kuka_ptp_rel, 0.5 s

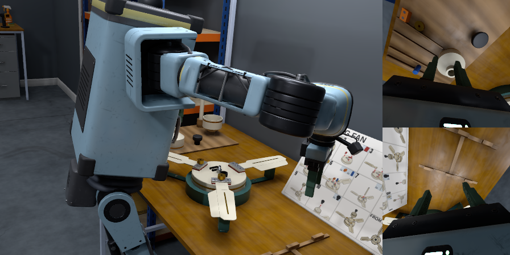R joints 103 73 -107 115 -96 77 -88, 381 -379 205, 0 0 -100, -76 -65 0, 74. L joints 100 89 -121 123 72 -64 -110, 274 440 119, -1 -1 -100, 53 -85 0, 38. Torso joints 506. Base. Camera -259 -1112 668, 34 88 -34, 94 -34 6

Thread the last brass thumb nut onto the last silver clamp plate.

R: PTP_REL {A1 -0.01, A2 -0.01, A3 -0.01, A4 -0.09, A5 0.03, A6 -0.03, A7 -0.08}
L: PTP_REL {A1 -5.75, A2 0.94, A3 -1.39, A4 -16.71, A5 6.00, A6 11.01, A7 9.39}
